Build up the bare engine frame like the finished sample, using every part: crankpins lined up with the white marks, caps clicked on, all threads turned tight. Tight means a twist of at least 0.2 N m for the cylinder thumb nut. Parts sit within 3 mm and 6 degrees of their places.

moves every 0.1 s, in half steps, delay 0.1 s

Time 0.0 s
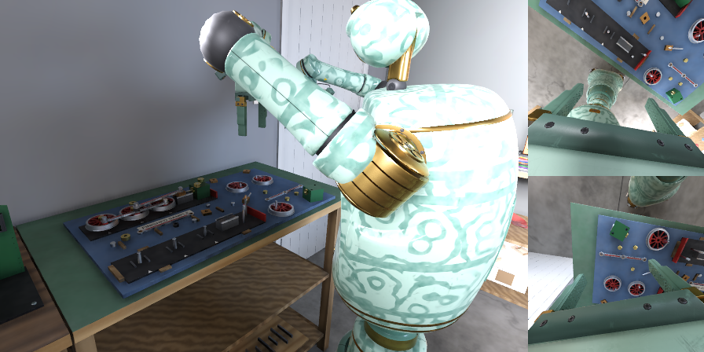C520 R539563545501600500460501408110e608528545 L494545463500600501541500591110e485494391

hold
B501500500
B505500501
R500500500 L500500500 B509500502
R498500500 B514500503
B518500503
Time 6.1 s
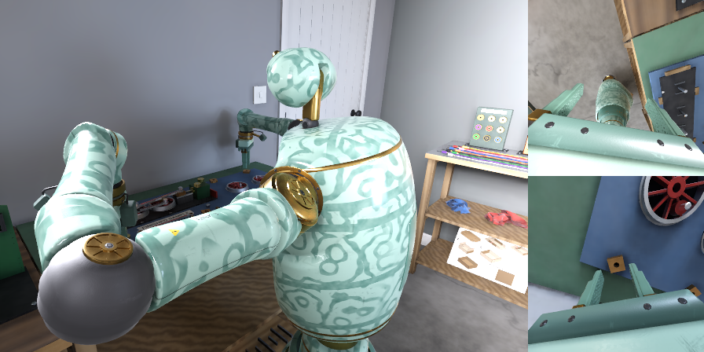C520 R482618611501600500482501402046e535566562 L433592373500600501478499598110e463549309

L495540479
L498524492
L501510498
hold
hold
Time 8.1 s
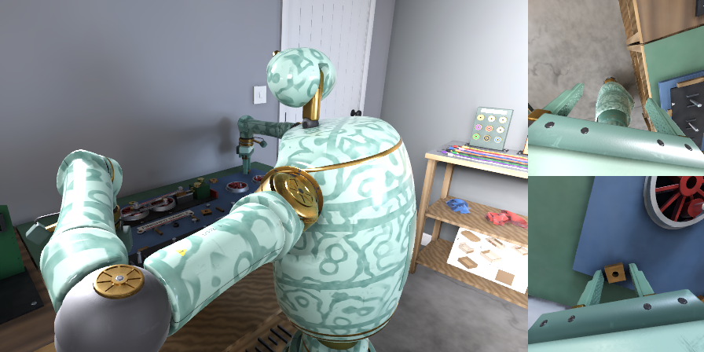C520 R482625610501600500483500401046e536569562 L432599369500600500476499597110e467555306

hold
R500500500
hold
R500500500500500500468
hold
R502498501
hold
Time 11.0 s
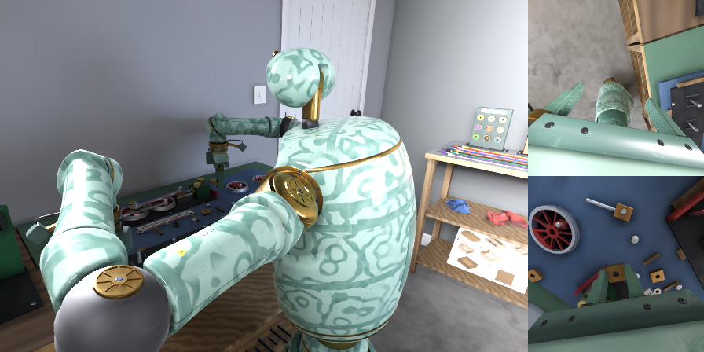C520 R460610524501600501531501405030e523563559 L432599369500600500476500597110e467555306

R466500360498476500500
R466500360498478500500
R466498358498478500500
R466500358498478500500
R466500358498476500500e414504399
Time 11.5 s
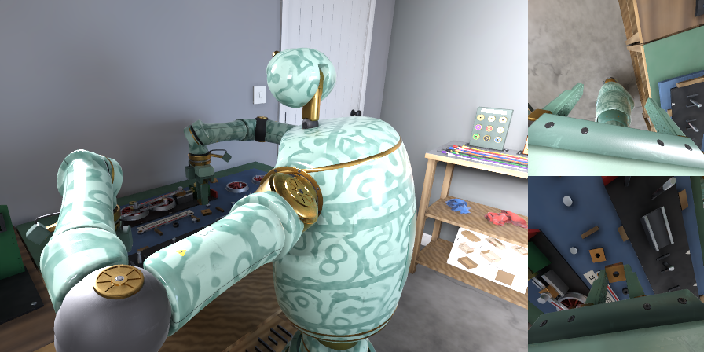C520 R451610487501600501550500413030e496560542 L432599369500600500476500597110e467555306

R465500362498476500500e425508393
R467500372499480502500e440506395
R473500389499482502500e454506404
R480504416498486500500
R486512444498490500500
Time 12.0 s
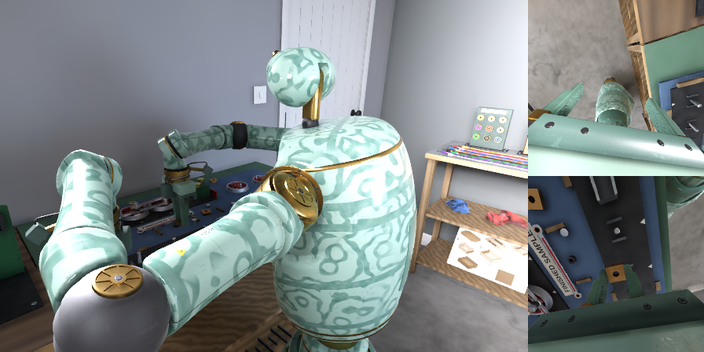C520 R442611453501600501566500425030e478561515 L432599369500600500476499597110e467555306

R493518471
R498518490
R500510500
hold
hold
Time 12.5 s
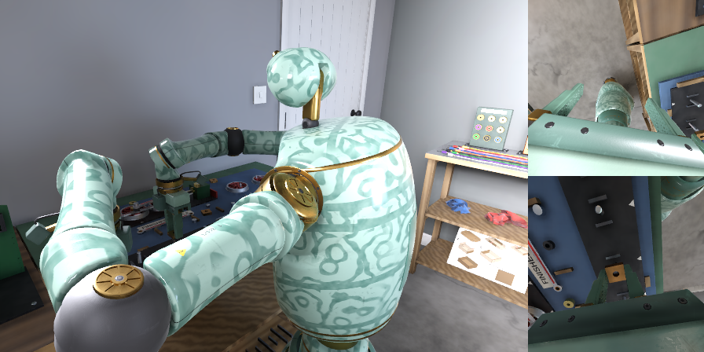C520 R440614445501600501569500428030e475564508 L432599369500600500476499597110e467555306

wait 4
R500502500
R498504499500500502500
R496508499
R498510499500498502500
R500510500
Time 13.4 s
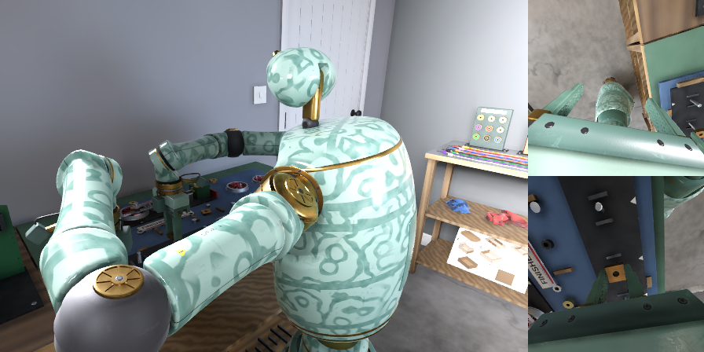C520 R439616445500600501569501428030e475565508 L432599369500600501476499597110e467555306

R502510500
R502510500
R502512500
R500516500
R500520502
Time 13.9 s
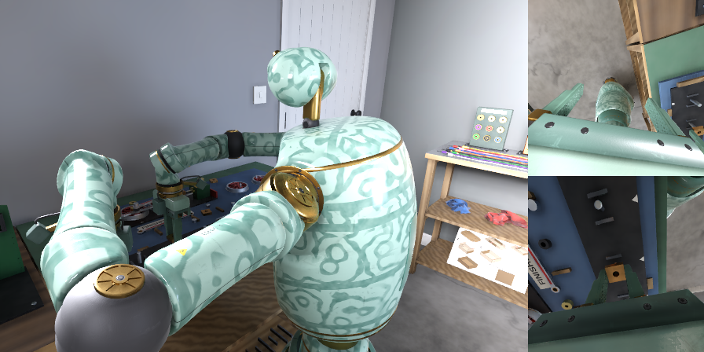C520 R439617445499600501570501428030e476566508 L432599369500600501476499597110e467555306

R500524502
R500526502 L498500500
R500528502
R500528500
R500528500
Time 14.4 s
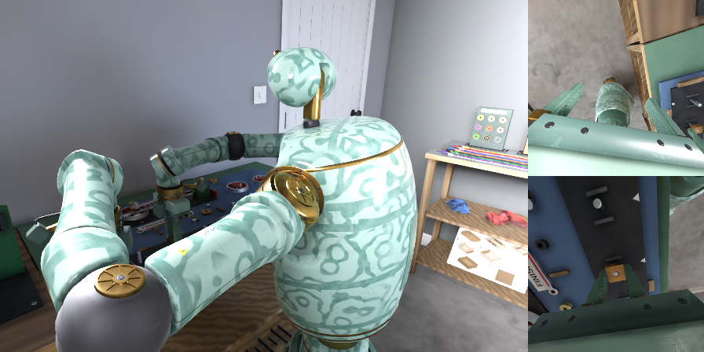C520 R439619445499600501570501429030e476567508 L432599369500600501476499597110e467555306

R500528502
R500530502
R500530502
R500528500
R500528500
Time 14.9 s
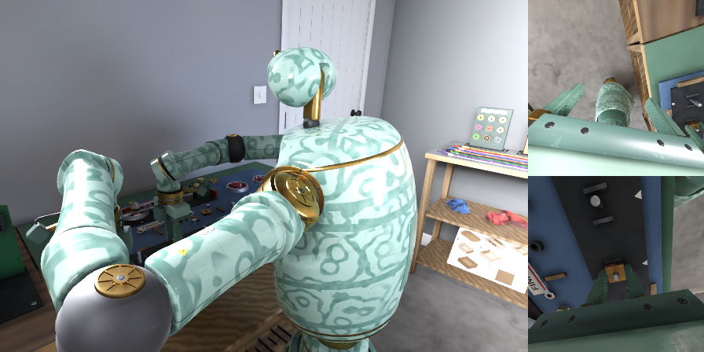C520 R439622445499600501570501429030e476569508 L432599369499600501476499597110e467555306

R500528502
R500530502
R500530502
R500530502
R498500500500500500500
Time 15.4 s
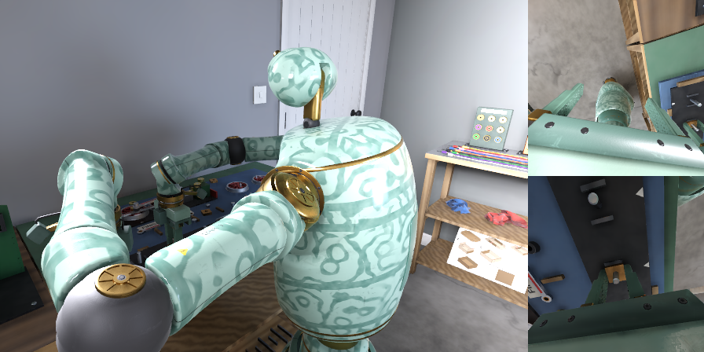C520 R439624445499600501570501429030e476571507 L432599369499600501476499597110e467555306

R500500500
hold
hold
hold
hold
R502498501500502498511
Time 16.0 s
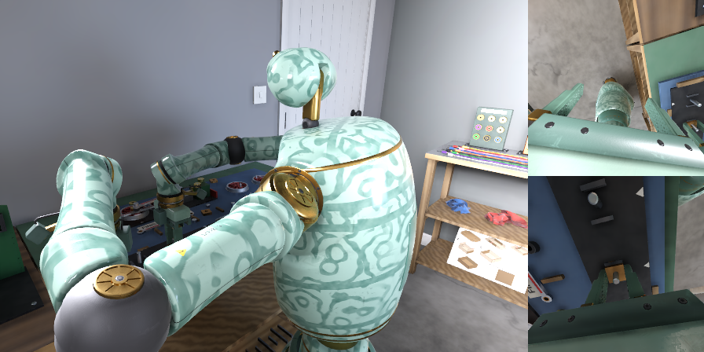C520 R439624445499600501570501429030e476571508 L432599369500600501476499597110e467555306

hold
hold
hold
hold
hold
R502486500
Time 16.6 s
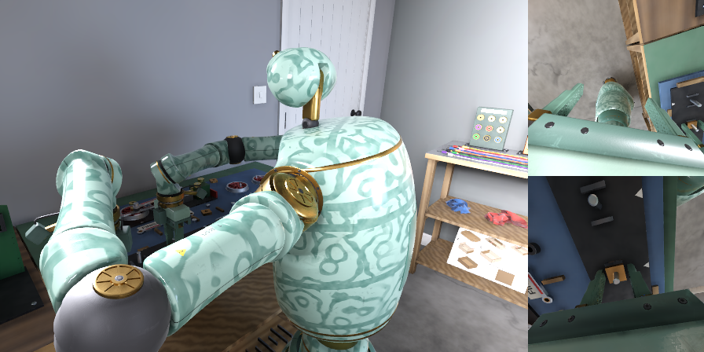C520 R439624445500600500569500428041e476571508 L432599369500600501476499597110e467555306

R502468500500498500506
R500444502
R501426506
R503428522500502500500
R504444542500504500500
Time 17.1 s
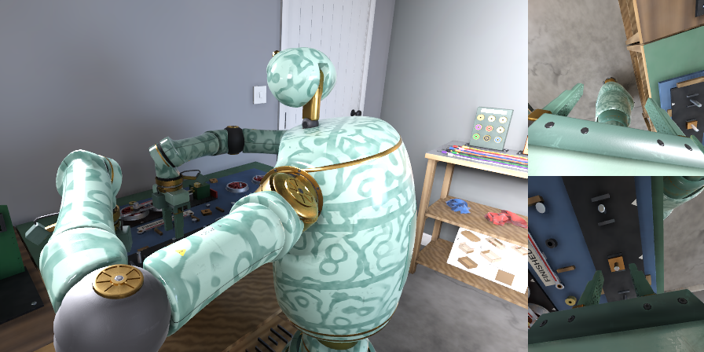C520 R439611446500600500570500428047e476563508 L432599369500600501476499597110e467555306

R505468573500506500500
R505486598502508500500e532500574
R506496620502510500500
R507498632500510500500
R508500636500510500500
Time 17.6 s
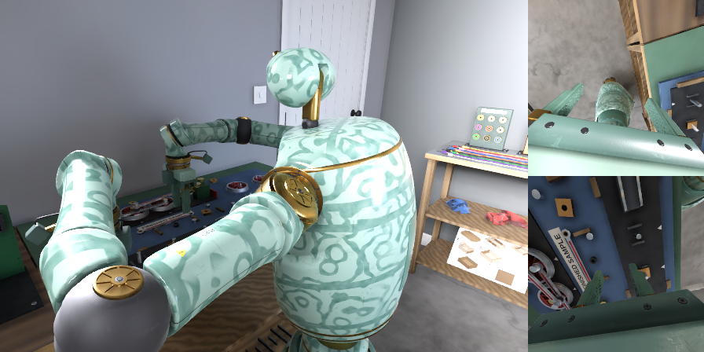C520 R440605470499600501564501424047e483558525 L432599369500600501476499597110e467555306

R508500636502510500500
R509500638502510500500
R508498636502510500500e566512560
R506498636502510500500e562514551
R506498636502510500500e560512543
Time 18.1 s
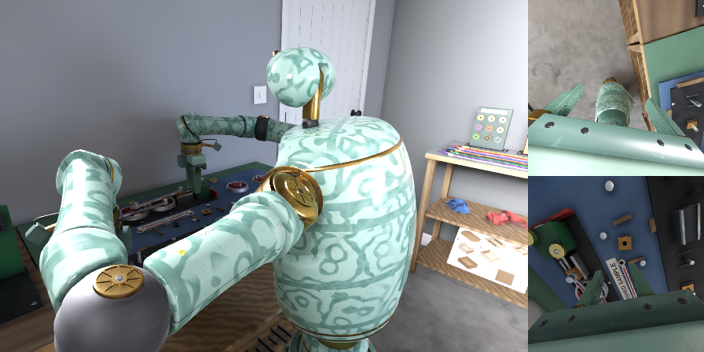C520 R443605506499600501557501418047e500560546 L432599369500600501476499597110e467555306

R507498638502510500500
R509498638500510500500
R508500634500510500500
R506498636502512501500
R506498636502512501500
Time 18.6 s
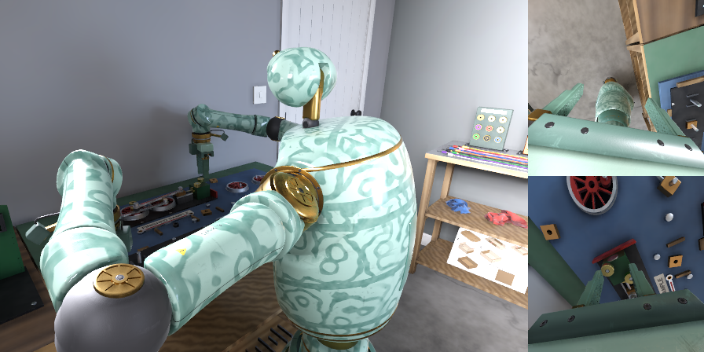C520 R444605543500600500549500413047e514562555 L432599369500600501476499597110e467555306

R508504634502510501500
R506516620502508500500
R504530600502508500500
R501544574502506501500
R502550549502504501500
